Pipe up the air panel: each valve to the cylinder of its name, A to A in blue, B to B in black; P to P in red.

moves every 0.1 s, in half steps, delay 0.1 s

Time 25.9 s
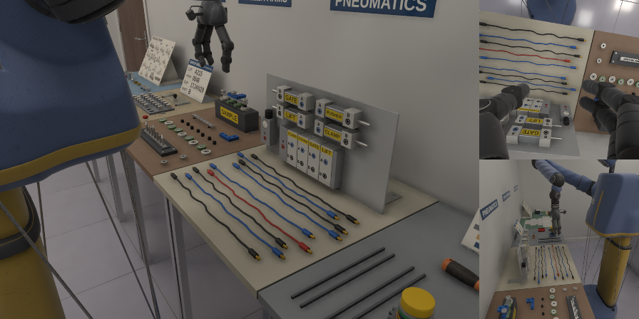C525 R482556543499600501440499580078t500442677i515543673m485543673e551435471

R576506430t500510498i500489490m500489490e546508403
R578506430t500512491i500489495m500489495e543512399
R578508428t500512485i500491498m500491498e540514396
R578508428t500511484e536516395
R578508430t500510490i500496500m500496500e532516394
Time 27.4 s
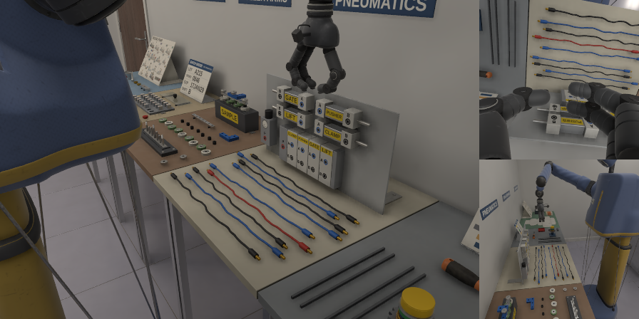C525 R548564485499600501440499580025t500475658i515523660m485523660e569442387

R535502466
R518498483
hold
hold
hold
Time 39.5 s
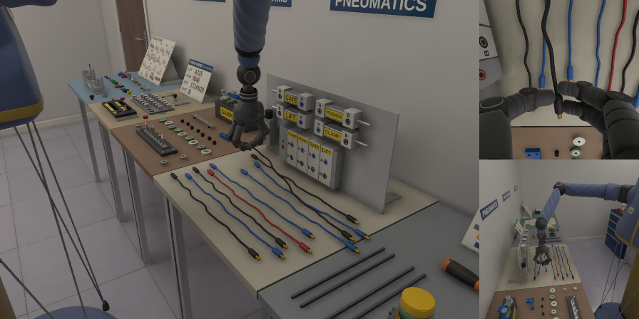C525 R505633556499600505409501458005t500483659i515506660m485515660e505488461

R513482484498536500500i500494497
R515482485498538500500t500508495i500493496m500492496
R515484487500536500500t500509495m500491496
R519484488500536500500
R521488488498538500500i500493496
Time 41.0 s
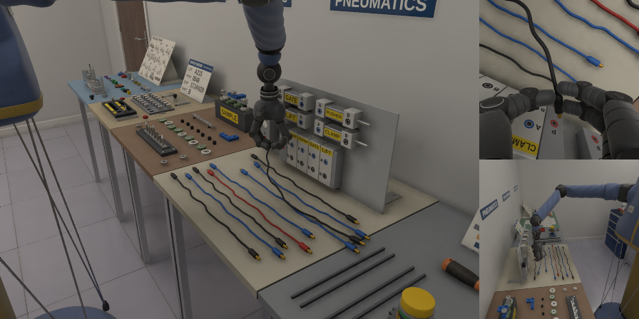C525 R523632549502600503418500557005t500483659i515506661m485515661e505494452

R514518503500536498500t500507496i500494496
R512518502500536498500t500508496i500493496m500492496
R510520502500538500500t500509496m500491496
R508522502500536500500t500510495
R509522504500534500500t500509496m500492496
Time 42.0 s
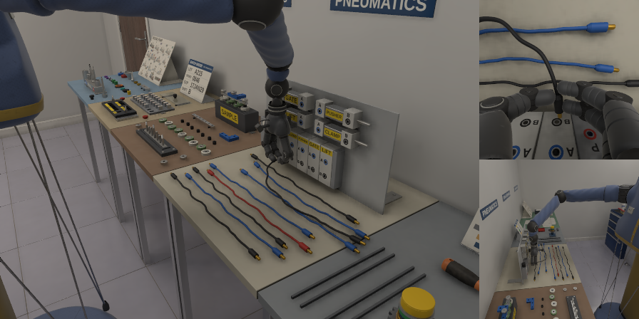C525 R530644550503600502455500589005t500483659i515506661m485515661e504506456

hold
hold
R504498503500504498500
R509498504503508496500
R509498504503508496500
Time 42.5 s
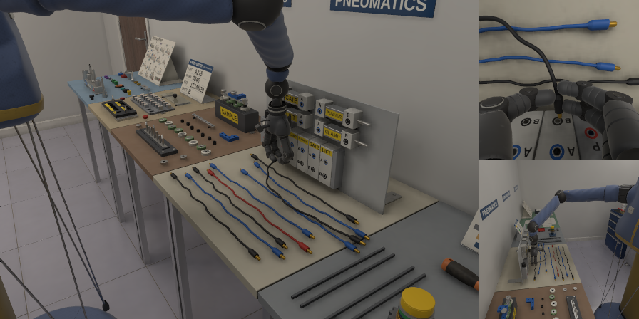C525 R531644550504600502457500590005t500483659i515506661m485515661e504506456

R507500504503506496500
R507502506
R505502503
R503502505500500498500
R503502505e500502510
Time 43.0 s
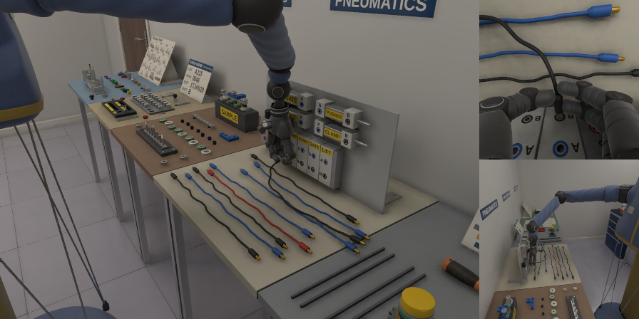C525 R534646551506600504460499592005t500483659i515506661m485515661e504507456

R503500505e500500510
R505494505
Rt500506497i500495497
Rt500507496i500494496m500493497
Rt500508496m500492496
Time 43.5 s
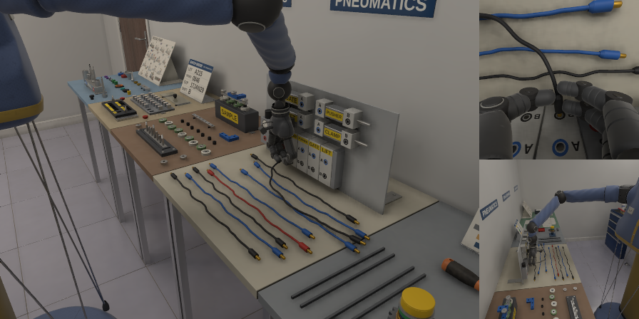C525 R535646552507600504460499592005t500483659i515506661m485515661e504507457

Rt500509495i500493495
Rt500511494i500491495m500490495
R500496502500498498500t500516491i500487492m500486493
R500496502501496496500t500517490i500487491m500485492
R502494502501494496500
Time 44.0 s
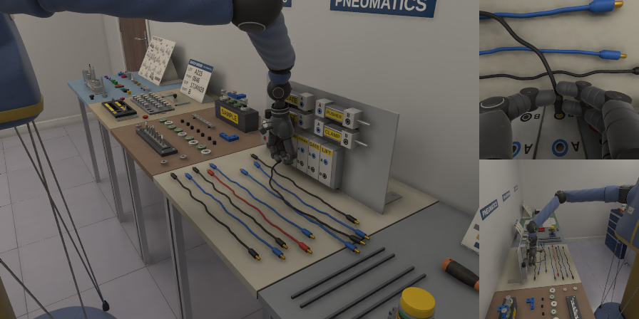C525 R535646552508600504459499591003t500484659i515505660m485515661e504507457

R503494505501492496500i500487492m500485492
R506494509
R512494513500498498500
R514494513m500485492
R514494513
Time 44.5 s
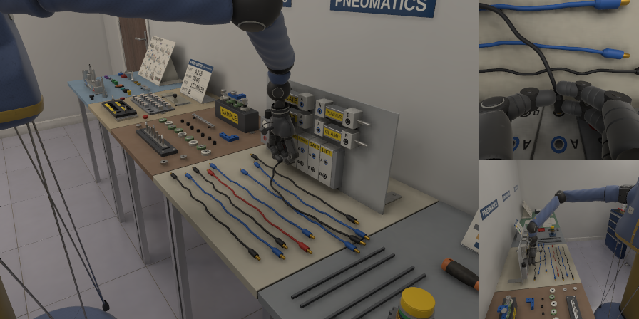C525 R536646552510599505455500589003t500484659i515505660m485515661e504507457

R515494515
R517494516
hold
hold
R505492507
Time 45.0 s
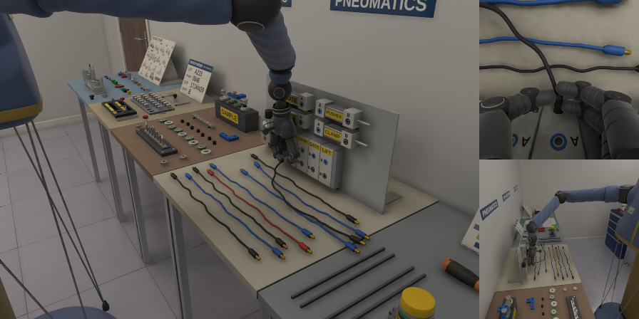C525 R537646553510599505455500589003t500484659i515505660m485514661e504507458

R497494504
R496494501t500517490
R492494500
hold
Rm500485492
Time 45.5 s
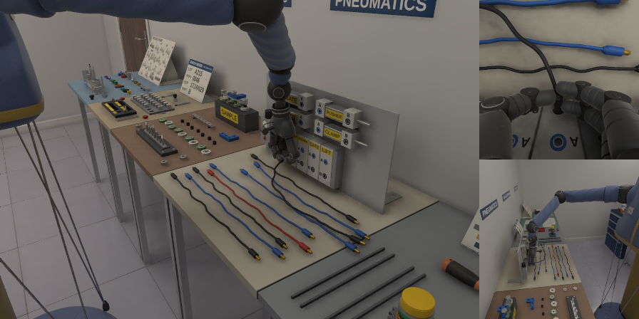C525 R537646553510599505455500589003t500484659i515505660m485514661e504507457

hold
hold
R496496501t500515491i500489493m500487493
Rt500505496i500501497m500496496
Rt500494500i500514499m500506498
R494496501t500491501i500517499m500509499
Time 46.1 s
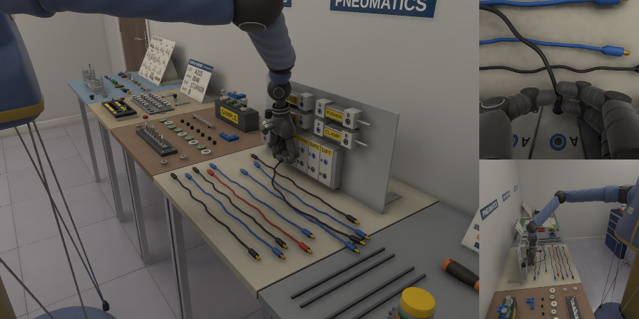C525 R537646553510599505455500589003t500484659i515506661m485514661e504507457

R494494501t500490501i500516499m500510500
R494492499t500494500i500509501m500506501
R489480496500496500500t500498499i500503500m500502500
R481466492500492500500t500501499
R466458489498480500500e502472482
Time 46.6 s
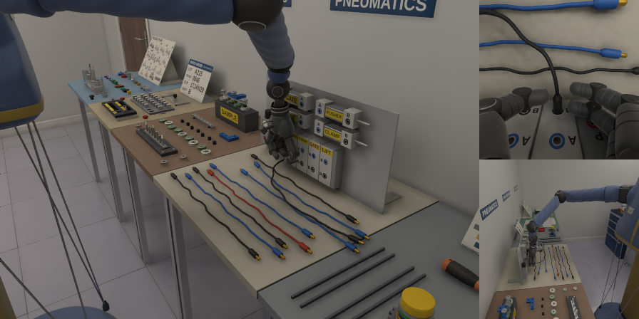C525 R535644553510599505454500589027t500474659i515524660m485524660e504506456

R448462483498468502500e502466480
R436472483498462502500
R430486482498462502500
R429492485500462502500
R429496489500462502500
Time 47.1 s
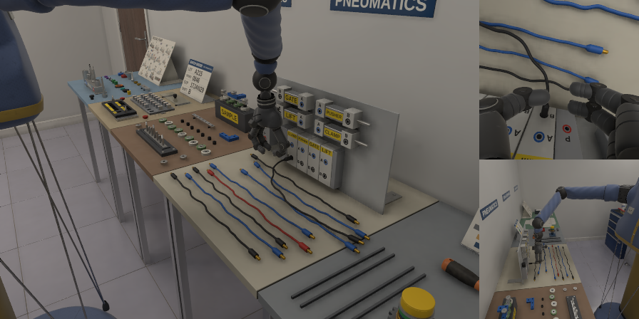C525 R522636549508599506431501573026t500475658i515524660m485524660e505499449

R427498497498462502500
R426500503498462502500e500496508
R429500510498462502500e501496515
R428500514498460502500e501496523
R427504516498460502500e501504525
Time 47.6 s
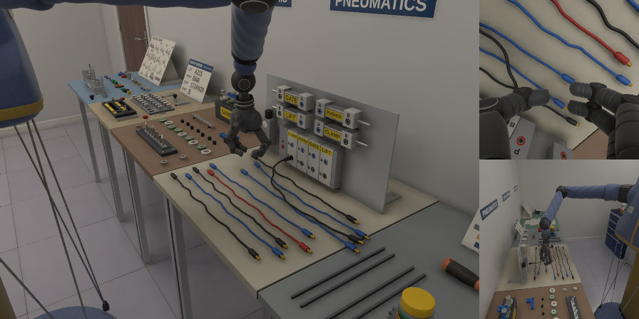C525 R503636548505600508410501544026t500475658i515524660m485524660e505497449

R430502520500462502500e500502529
R432504521500462502500
R432506523498462500500
R430506522498462500500
R432504523498462502500
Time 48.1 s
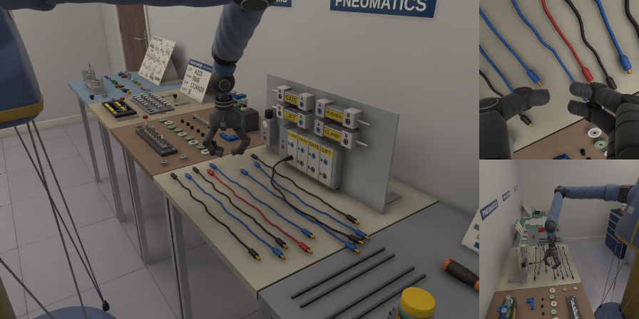C525 R484638554501600507400501508026t500475658i515524660m485524660e505497458

R430506522498462502500e496504548
R430508524500462500500e495500552
R434510525500462500500e496504548
R434514521498462500500
R436516522498462500500
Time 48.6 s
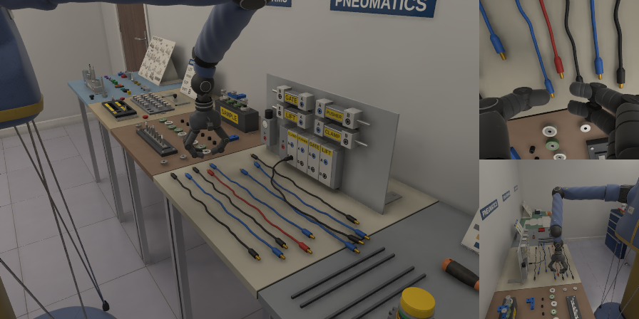C525 R466641560499600506404501472026t500475658i515524660m485524660e504498472

R436522522498464500500
R447528518500472500500
R460528514500480500500
R478516506500490500500
hold
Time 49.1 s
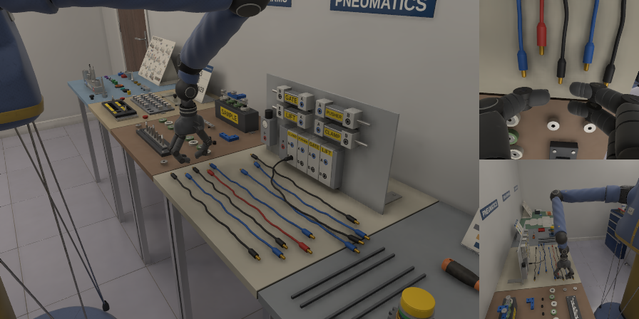C525 R452648565498600504416500445026t500475658i515524660m485524660e501503485

hold
R498512502500502500500
R500528502500506500500
R508536489500506500500
R517530475500504500500
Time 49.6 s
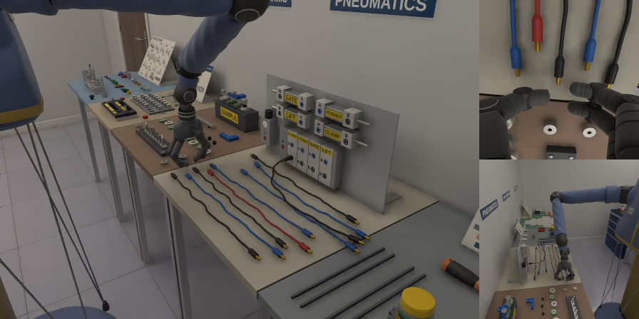C525 R451652566498600504416500446026t500475658i515524660m485524660e501506486

R525516460
R528502455
R523498460502500500500e510490449
R514498470
R507500485
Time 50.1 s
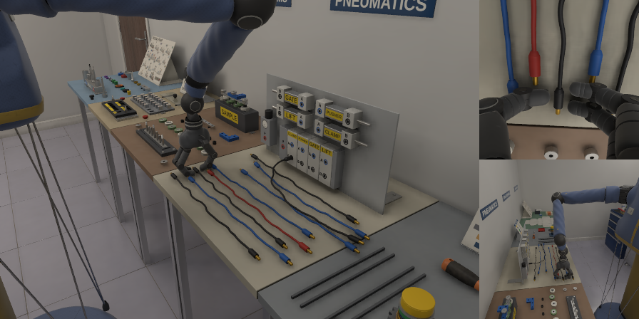C525 R458657556497600505415500447026t500475658i515524660m485524660e503507476

R498504502
Ri500500501
hold
hold
Rt500504500i500496501m500495500
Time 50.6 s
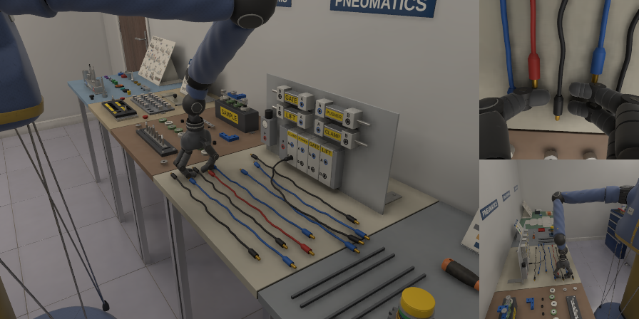C525 R459657554497600505415500447025t500476658i515523659m485524660e503507474

R498502502
Rt500504500
R496500501t500503500i500497501m500495500
Ri500497501
Rt500503500i500497501m500495500
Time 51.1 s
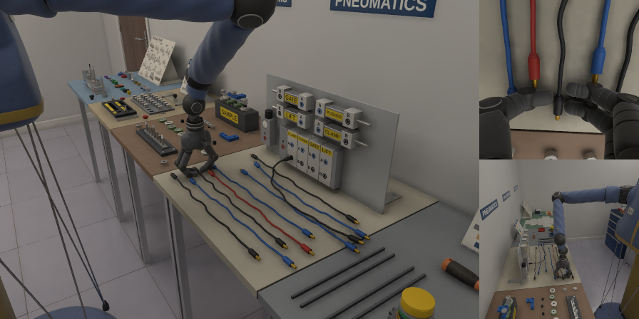C525 R459657555497600505415500447015t500480658i515518659m485518660e503507474

R498500500t500503500i500497501m500495500
Rt500500501i500497501m500499500
Rt500498500i500496501m500501500
Ri500496501
Ri500496501
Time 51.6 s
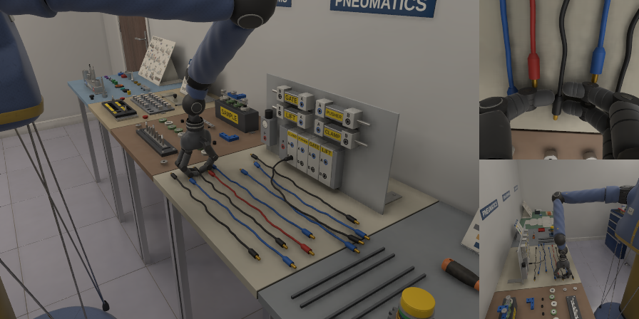C525 R459657554497600505415500447010t500481658i515513659m485516660e503507474

R498500502i500496501
Ri500496501
Ri500496501
Ri500496501
Ri500496501
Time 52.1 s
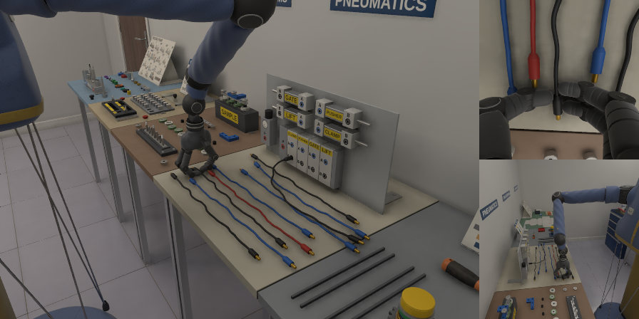C525 R459657555497600505415500447009t500480658i515507659m485516660e503507474

Ri500496501
R498498500t500504499i500499500m500498499
R498484500t500507498i500498499m500495498
R500468498t500510496i500496497m500492497
R509450487500504500500t500507497i500496497m500494497
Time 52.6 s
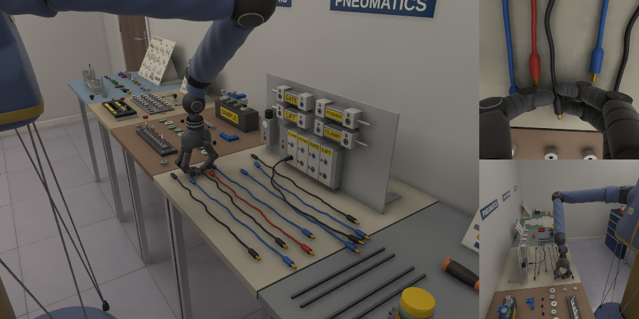C525 R459655555497600505415500447006t500482658i515506660m485515660e503507474

R517440475498510502500t500504498i500497498m500496498
R528446465497522504500
R533460460497532504500t500505498m500495498e504476442
R538470457497536505500t500504498e503480435
R540474455497538505500t500505498e502484429
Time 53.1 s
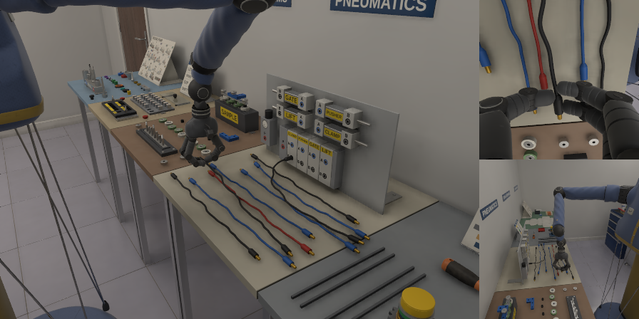C525 R466642546496600504407498464005t500483658i515506660m485515660e505498461

R542478456497538505500t500504498
R548480457497538505500
R552480464497538505500
R555482469499538506500
R557480479499536506500
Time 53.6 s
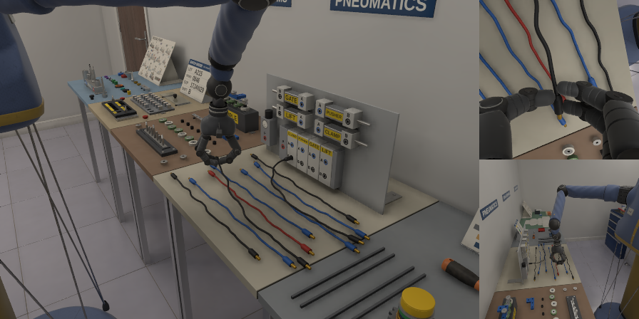C525 R479637535491600505400491500005t500483658i515506660m485515660e505495442

R562480486499538506500e494490460
R560484494499538504500
R564484499499538504500
R563486503501538504500t500505498i500496498
R566484505501538504500t500504498i500497498
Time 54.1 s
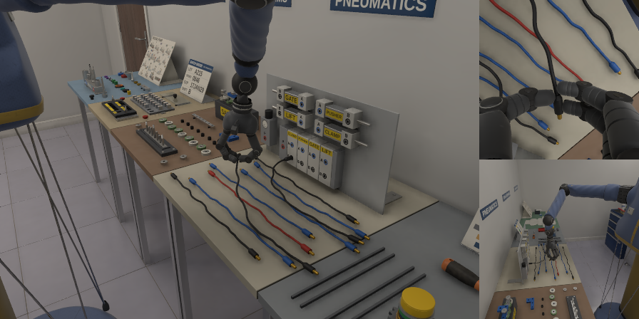C525 R496633532488599508407486535005t500483658i515506660m485515660e503494432

R564486505501538504500t500505498i500496498
R562484507503538505500t500506498
R562484507503538505500t500507497i500495497m500494497e498502489
R564486507504538503500i500494497m500493497
R565494509504538503500
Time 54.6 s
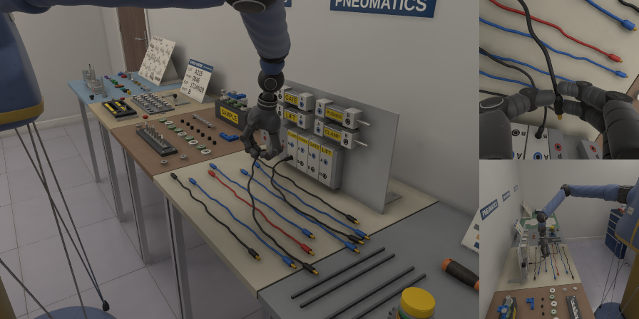C525 R515630533487598514426481565005t500483658i515506660m485515661e503495428

R564504507504538503500t500507497
R560516508505538503500t500506497
R553528509505536503500t500507497m500492497
R545542507504526501500t500508496i500493496m500492496
R535548509502514498500t500509496m500491496e503532525
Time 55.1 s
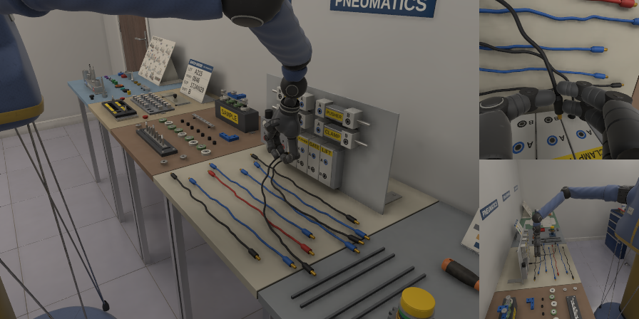C525 R532635535489597522453476585005t500483658i515506661m485515661e502501427

R523546507e506526532
R513536505
R505518503i500492495
Rt500507496i500493496
Rt500505498i500495497m500494497
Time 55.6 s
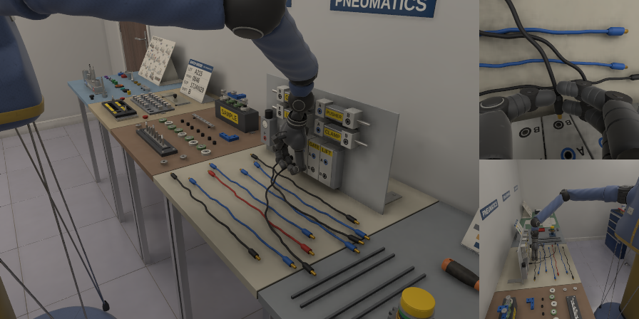C525 R537645537491597523456475587004t500484658i515506661m485515661e503506432

Rt500504498i500496497
hold
R503496505500504500500
R509496508500506500500
R510496510500508500500
